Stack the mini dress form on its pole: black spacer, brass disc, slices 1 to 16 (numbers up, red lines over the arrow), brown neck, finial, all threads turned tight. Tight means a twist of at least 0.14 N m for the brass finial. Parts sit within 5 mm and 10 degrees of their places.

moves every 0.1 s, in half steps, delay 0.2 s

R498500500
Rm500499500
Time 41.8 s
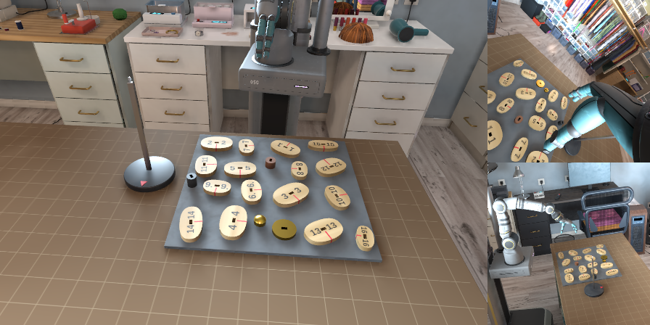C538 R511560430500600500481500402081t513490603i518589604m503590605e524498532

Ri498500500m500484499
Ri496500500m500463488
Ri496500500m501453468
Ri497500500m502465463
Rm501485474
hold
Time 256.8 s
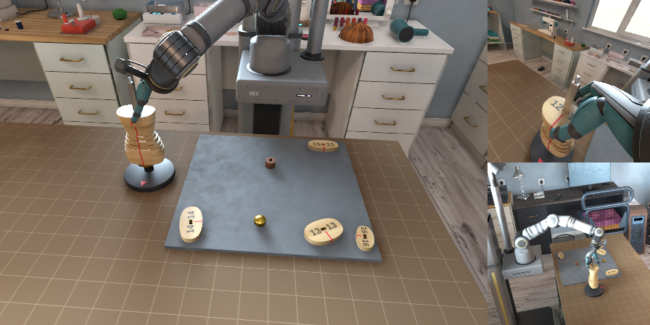C538 R438589409451587491482500598038t513505605i513573605m505537553e510535453

R543462482498464500500t500498500i500501500
R574472469496436499500t500498500i500502500
R599486460491414496500t500495500i500504500m500500501
R609496458488402491500m500499505
R609500458484398486500m500499506
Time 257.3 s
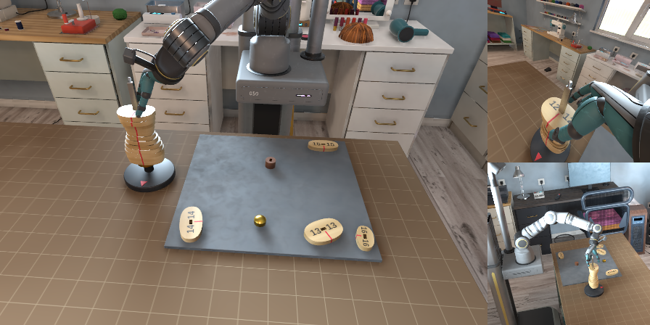C538 R445584406454586480463501593042t513502605i513577605m505537553e519524459

R605502459483398482500m500499506
R603502458484398478500m500500504
R599504458485398476500m500500503
R597510455487398475500
R596514453489396475500
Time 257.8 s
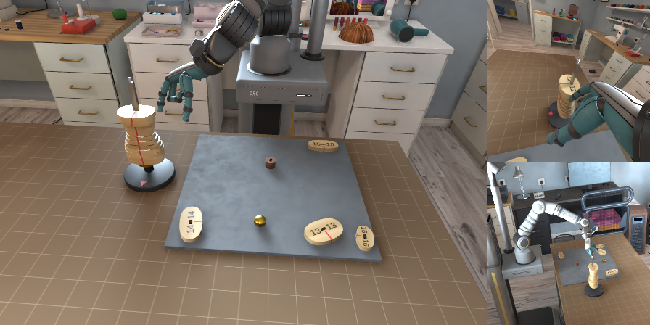C538 R464584398481586453418513556047t513499605i513580605m505536560e524511473

R596520451493396476500
R597526449494396478500
R598536445497396483500
R598546443498396489500
R602556442497398497500
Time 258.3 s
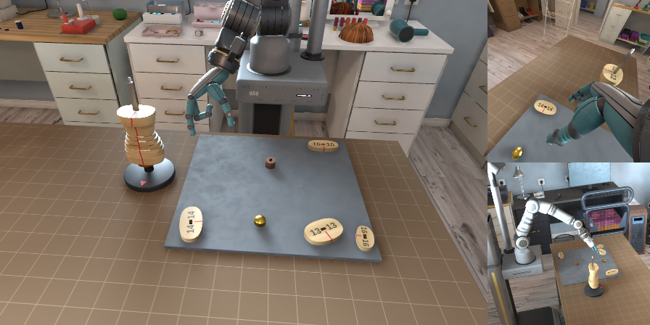C538 R486588388533582453406530486047t513499605i513580605m505536562e515506481

R605562440493400503500
R609566441490406510500
R610568442485408515500
R612568444478412518500
R612570444474414517500
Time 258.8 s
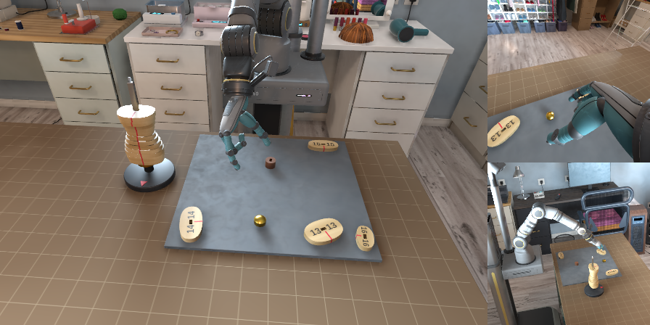C538 R507599378554582482433528431047t513499605i513580605m505536562e503514472

R612572446471414512500
R610572446470414508500
R608576445472412504500e434656437
R597576447476412499500e454678437
R575576457482422498500e477678444
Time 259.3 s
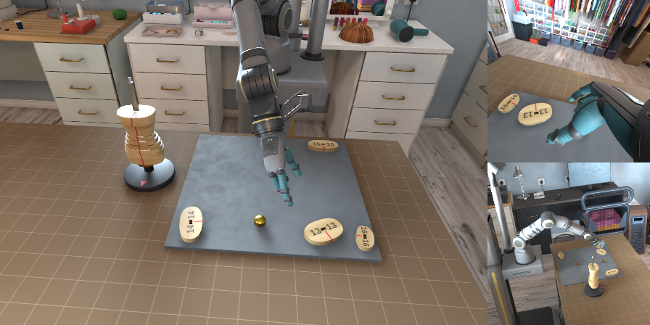C538 R529613369550587499481510402047t513499605i513580605m505536562e493532460

R550572468491436496500
R524554483495458497500
R509534494498476498500
hold
hold
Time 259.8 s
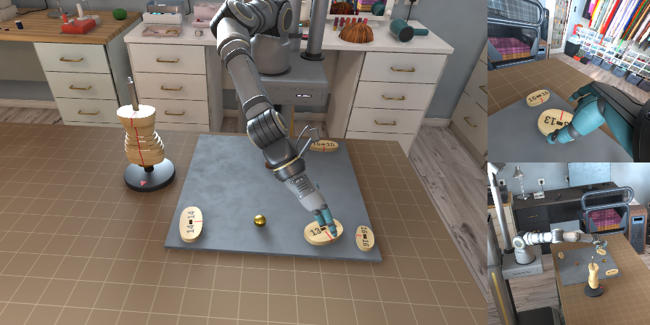C538 R542625363548587513525501403047t513499605i513580605m505536562e491556452

R498502500
hold
hold
hold
R500510500t500502500i500497500
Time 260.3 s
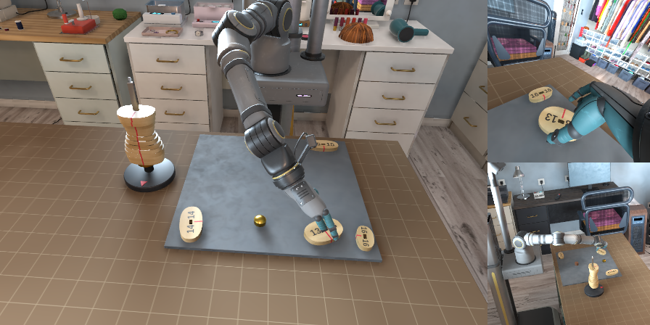C538 R542627362548587515529500404047t513499605i513580605m505536562e492560451

R500522500i500496501
R500532500t500508501i500490501m500500499
R498534500t500501500i500498500m500500501
R498528502t500505500i501495500m500500499
Rt500497499i500505499m500500501
hold
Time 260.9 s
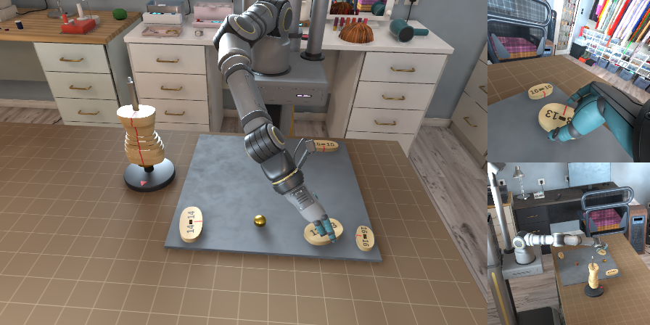C538 R542631362548587515529500404039t513503605i513574606m505536562e493563451

hold
hold
R500498500
hold
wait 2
R500496498
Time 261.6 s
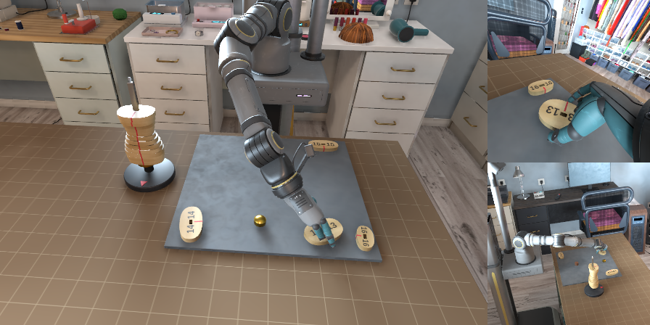C538 R542633362548587515529500404044t513500604i513578605m505536563e493564451

hold
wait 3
R500502502t500507500i500493500
Rt500512500
R500504502t500506500i500494500
Rt499500500
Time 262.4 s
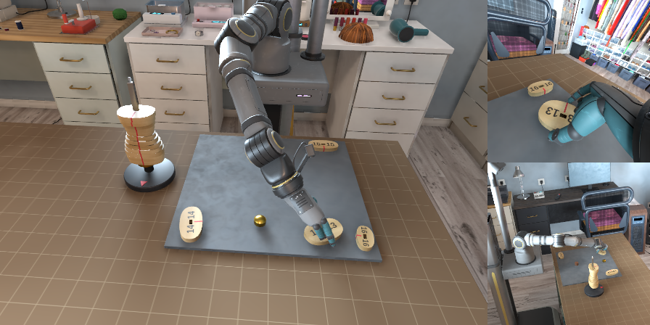C538 R542632362548587515529500404036t513506604i513573605m505536563e493564451

Rt500504500i500492500m500500499
R500496500t501511500i501487500m500500497
R498480500t501517499i501483499
R491458502500502500500m500500497
R465436513500506500500t501518498i502483498m500500497
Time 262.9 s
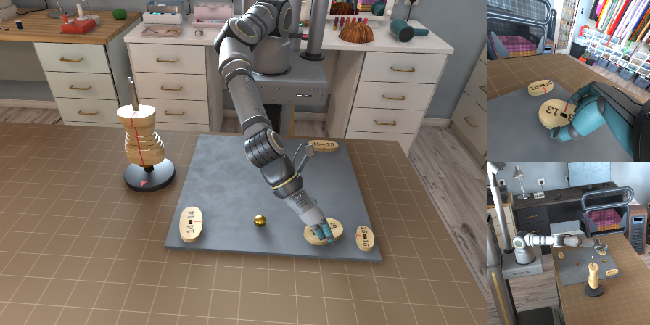C538 R542632362548587515529500404033t513507605i513570605m505536560e493564451

R433420525500510500500i502483498
R402414537500512500500m500500497
R385410543500514500500
R376412547500516498500
R373410549500516498500m500500498
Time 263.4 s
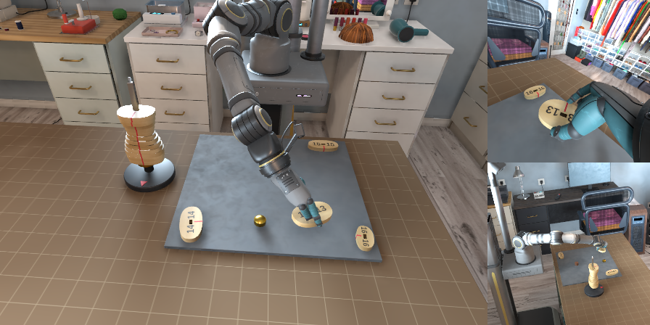C538 R530619366548587511523500403033t513508605i513570606m506536556e483551457

R371410548502518500500
R371410548502516500500
R372410546502518500500m500501499e457450579
R374410547500516500500e463456578
R372412546500516500500e470462575
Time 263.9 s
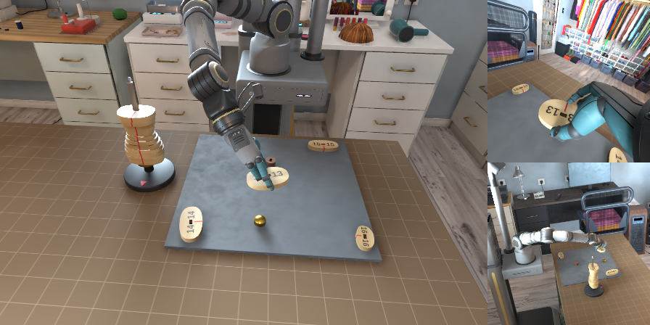C538 R506602375549587506512500401033t513508605i513570606m506537554e472538472

R373412549500516500500e477464571
R374412547500518498500
R372410546500518498500
R372410546502518498500
R372410546502516500500
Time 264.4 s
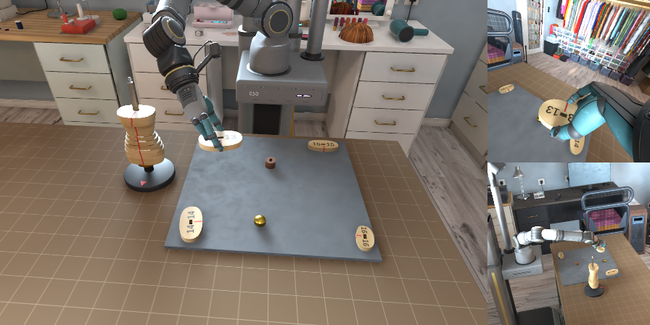C538 R482585384550587500500500400033t513508605i513570606m506537553e468532486

R374410547502516500500
R373414549500516500500
R369424550500518500500
R367438549500518500500
R378458546500516500500
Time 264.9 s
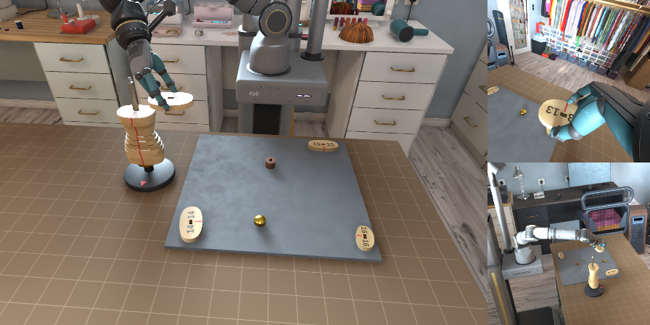C538 R458569392550586495489500401033t513508605i513570606m506537553e467528493

R398478538500512500500
R433492525
hold
hold
hold
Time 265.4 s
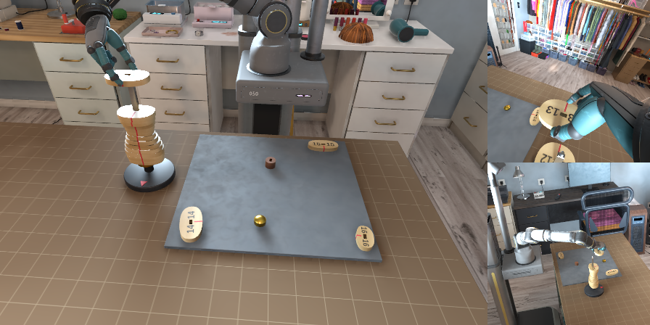C538 R440564399550586491482500402033t513508605i513570606m506537553e465531493

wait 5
R500500498
Rt502518498m500501499
hold
hold
R497502522
R493504542500498500500
R490506559500496500500e490490555
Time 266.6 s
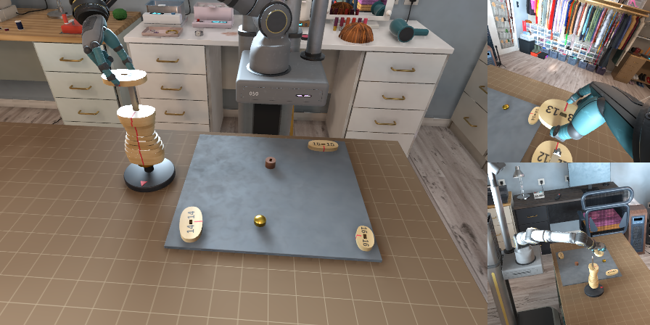C538 R439564399549586491481500402034t514508605i513570606m505538553e465532493

R489506563
R492508547
R496510528
R500512510
R502512502
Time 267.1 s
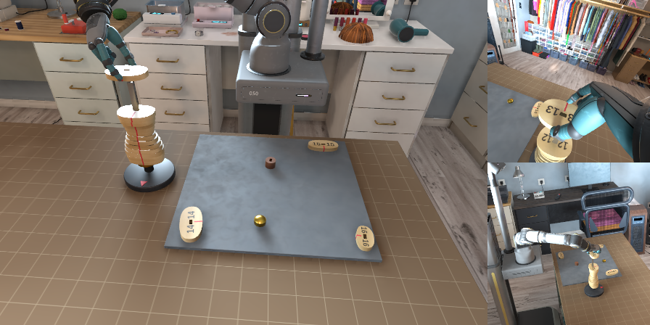C538 R437565409549587491483500401034t514508605i513570606m505538553e464530502

R500514500
R500512500
R500510500
hold
hold
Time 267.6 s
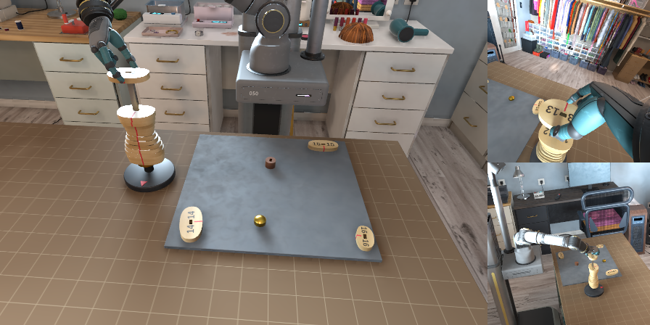C538 R437568410550586491483500401034t514508605i513570606m505538553e463530502

hold
hold
R500504498500498500500
R500510498500496500500
R500516498
R500518500
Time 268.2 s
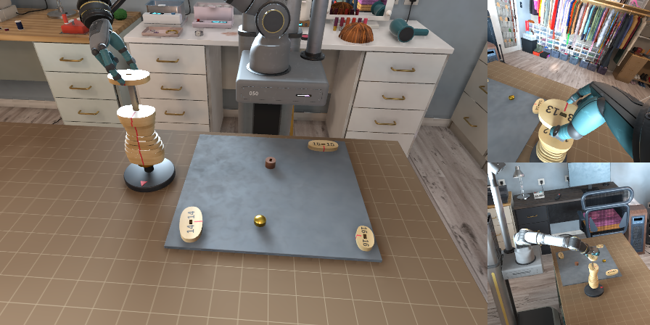C538 R437569410550586492484500401034t514508605i513570606m505538553e463531502

R500518500
R500518500
R500524500
R500532500
R500550500
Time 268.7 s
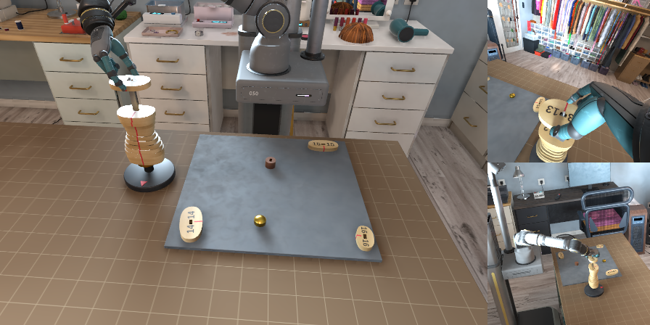C538 R437572410550586492485500401034t514508605i513570606m505538553e462532502

R500564498
R500566498
R502554498
R502540500
R502528500
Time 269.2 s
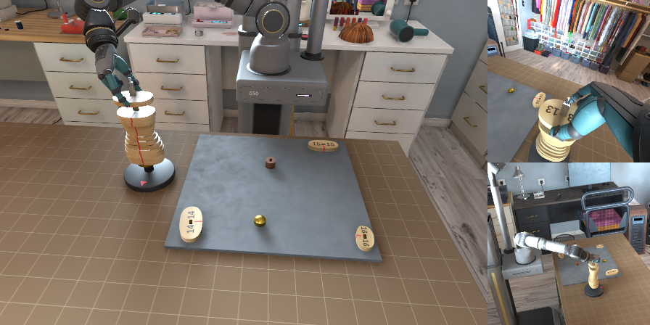C538 R437583410550586492485500401034t514508605i513570606m505538553e460535503

R500518500
hold
hold
hold
hold
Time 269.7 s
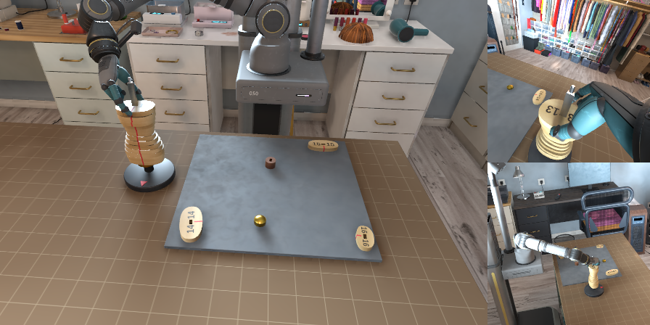C538 R437586410550586492485500401034t514508605i513570606m505538553e460536503

hold
R500498498t500509499i500491499
R500492498t499500500i499500500
R500474498t500499500i500501500
R500450500t500499500i500501500
R498416500502502502500t501498500i501502500
R501390496501508504500t500498500i500502500
R517382477502522509500t500495500i500506500m500499504e537438498
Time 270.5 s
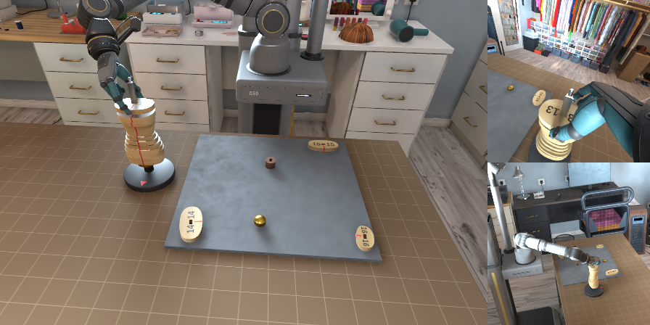C538 R437582410550586492485500401037t514505604i513572605m505538553e461534503

R539390451504536511500t499496500i500505500m500500505
R566422420505554515500i500503500m500500505
R587456400508568518500m500500505
R598484386508576518500
R603496383510578519500m500499504
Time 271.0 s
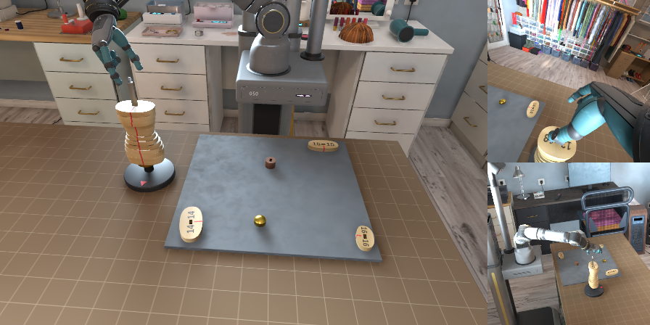C538 R441564404544589487470501405044t513501605i513578605m505538557e468524502

R603504381507576516500
R600514384505570513500
R590540394502564511500
R574570409499556506500
R554608436496544501500
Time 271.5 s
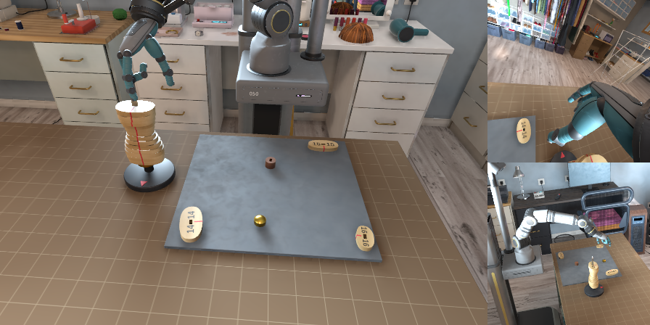C538 R459564382525594478429502429044t513500605i513578606m505537562e489511487

R535632458490532498500e528532436
R521650478487520495500e515532448
R511658488483512492500
R508660491482506490500
R507662495482504490500
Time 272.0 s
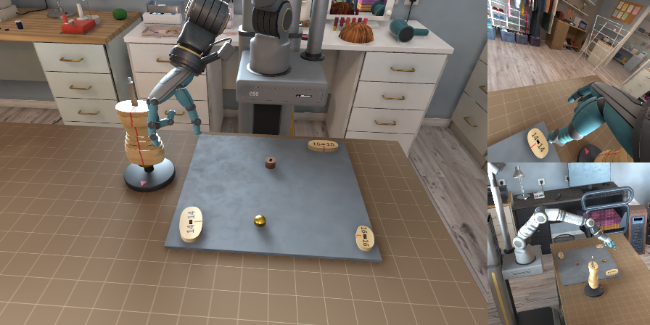C538 R469585369517593467412500453044t513500605i513578606m505537562e498517470

R507662495484508490500
R507656497485512493500
R507632497491516496500
R506598493492518500500
R504556493
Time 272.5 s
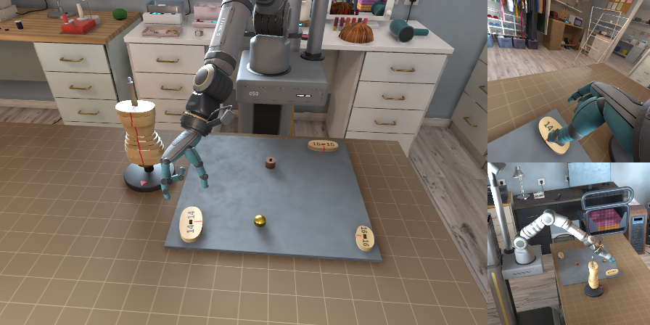C538 R471617368521588457409502458044t513500605i513578606m505537562e513530455

hold
hold
R498502500500502500500
hold
hold
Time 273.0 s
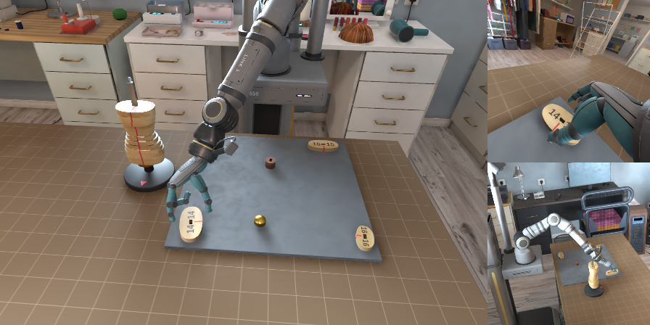C538 R471626367518587453407500464044t513500605i513578606m505537562e522539451

R500500500
R500502500t500502500i500498500
R500512500t500503500i500497500
R500524500t500509501i500492501m500500498
R500532500t500501500i500499500m499500500
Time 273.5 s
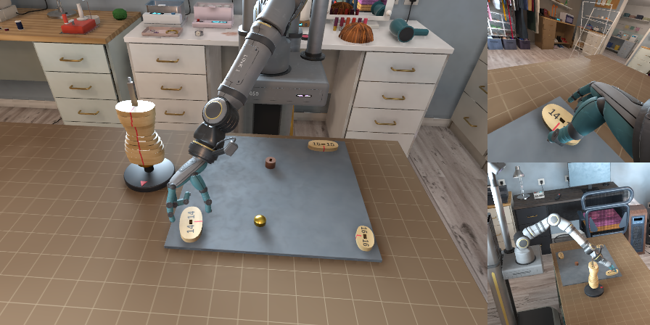C538 R471627367518587453407500464043t513501604i513577605m505537562e521539451

R500534500t500506500i500494500m500500499
R500526500t500497499i500503499m500500501
hold
hold
hold
